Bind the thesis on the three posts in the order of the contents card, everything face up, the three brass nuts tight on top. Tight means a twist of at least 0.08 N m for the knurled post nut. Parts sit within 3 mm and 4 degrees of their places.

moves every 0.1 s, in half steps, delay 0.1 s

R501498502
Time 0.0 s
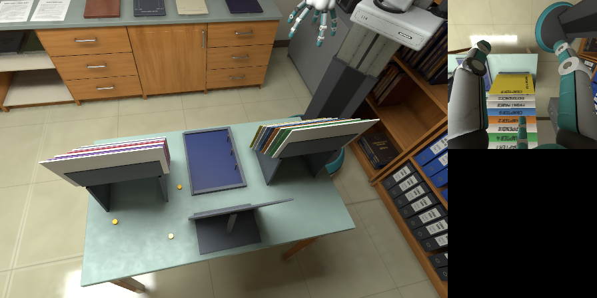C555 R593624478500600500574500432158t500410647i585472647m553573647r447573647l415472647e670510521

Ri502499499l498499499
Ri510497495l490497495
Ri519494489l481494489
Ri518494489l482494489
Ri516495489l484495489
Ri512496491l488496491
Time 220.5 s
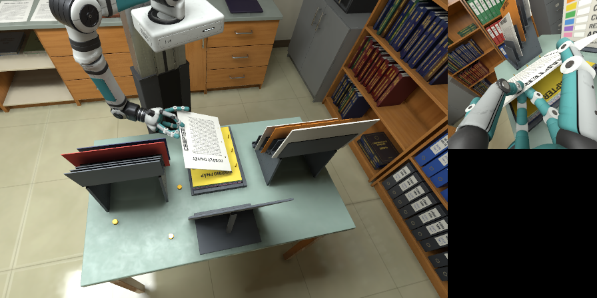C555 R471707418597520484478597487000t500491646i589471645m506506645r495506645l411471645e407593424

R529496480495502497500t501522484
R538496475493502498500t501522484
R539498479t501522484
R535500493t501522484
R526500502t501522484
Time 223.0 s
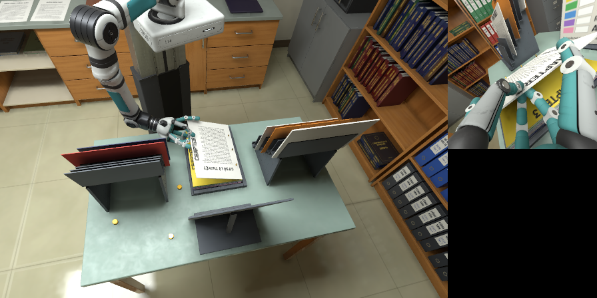C555 R482716412596521482476596489000t500492646i589471645m506506645r495505645l411471645e419601417

R494532500507502508500t501521485
R494534500508502510500t501521485
R496534501508502510500t501521485m487485487
R496532501508502510500
R498522501504502507500t501520486r512485487
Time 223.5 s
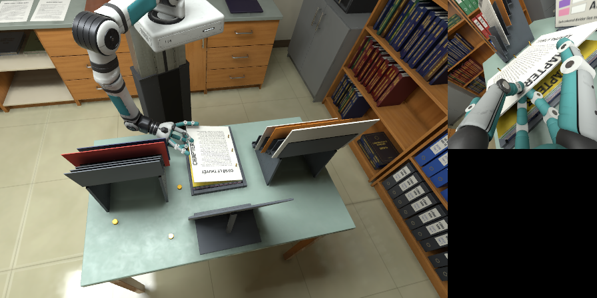C555 R480727412594531483468595496000t500493645i589471645m506506646r495506645l411471645e418606417

R498510501
hold
R501498502
Rt501519487m487484486r512484486
hold
R501498502502500506500
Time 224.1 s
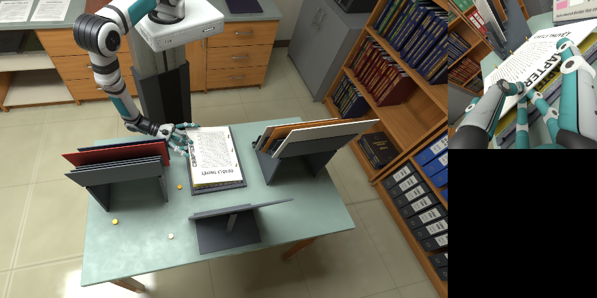C555 R480728412593532483467594497000t500493645i589471645m506507646r495506645l411471645e419607417

R501498502502500512500
R501498502503500516500
R503498501504500520500t501518487m486483485r512483485
R503496503502500520500
R503496503502502520500
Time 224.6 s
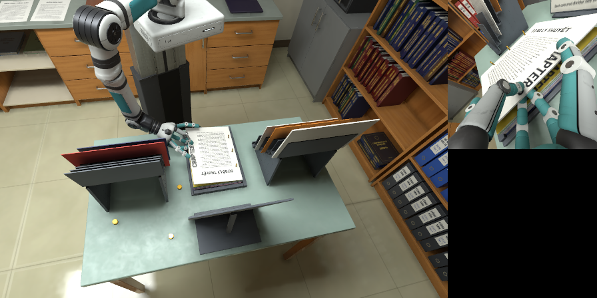C555 R480728412588545484454589500001t500493645i589471645m506507646r495507646l411471645e422598415

R503498501504502520500
R503498501504500520500t501517489m486482484r513482484
R501498502502500514500t500509495m493490493r507490493
Rt500499500m500499500r500499500
Rm500500499r500500499
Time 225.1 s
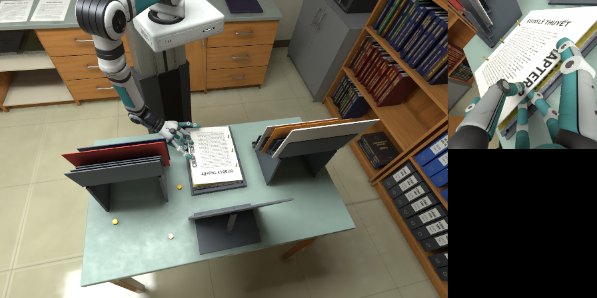C555 R480729412581557485443582503004t500492645i589471645m507509648r494509647l411471645e427591415

Rt500499500m500500499
Rt500499500r500499499
R501498502t500498500i502499499m500500499r500500499l498500499
Rt500494500i503499499m503503499r498502499l497499499
Rt500491501i512496493m503504499r496504499l487496493
Rt500493501i513496492m503504499l484495491
Rt500497501i513496492r497503500l485495490
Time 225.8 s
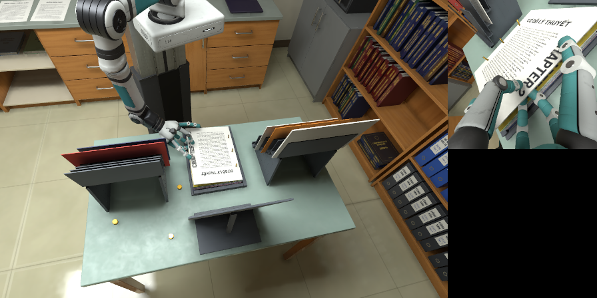C555 R480729412581557485443582503013t500486645i594470643m509513646r492512646l406469643e427591414

Ri511496492m501501500r497503501l489497491
Ri509497493m500499501l495499496
Ri506498495
Ri504499496l496499497
Rr498502502l496499496
